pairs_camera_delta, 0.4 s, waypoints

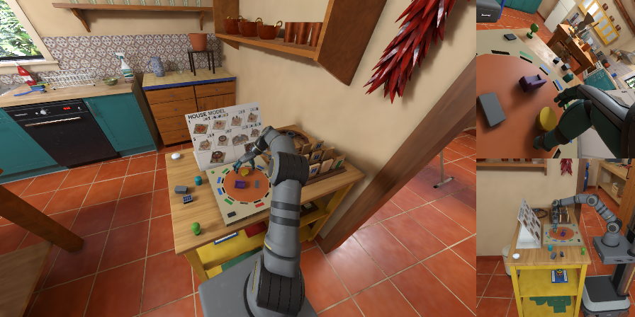R 34 59 789, -3 75 66, -98 12 -18, 69, tips 13 -2 104, 18 81 105, 3 80 105. Base. Camera 614, 0 -76 -65

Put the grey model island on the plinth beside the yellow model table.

position x=-141 y=+14 z=-45 rotation rx=-0.4 ry=+5.6 rz=+5.1 grip=-1 thumb thumb_x=+0 thumb_y=+0 thumb_z=+0 index index_x=+0 index_y=-1 index_z=+1 middle middle_x=+0 middle_y=+1 middle_z=+0 | base forward=+0 left=+0 turn_left=+0.0
